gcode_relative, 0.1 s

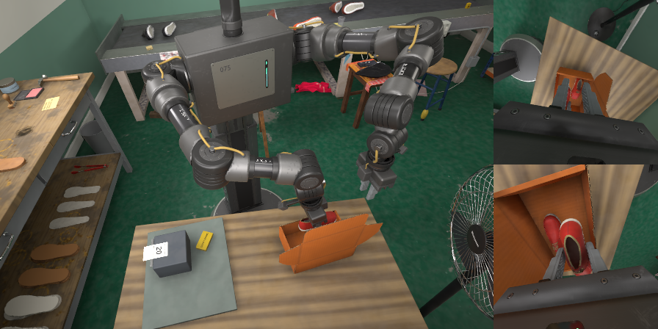R 526 66 117, 2 20 -98, -99 11 1, 40. L 559 214 236, 0 0 -100, 99 -11 0, 26. Base. Camera 929 -266 919, -67 20 -72, 36 93 -8

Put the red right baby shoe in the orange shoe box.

T1 G91 G1 X0.8 Y0.5 Z-0.1 A0.0 B0.0 C0.0 S36.7
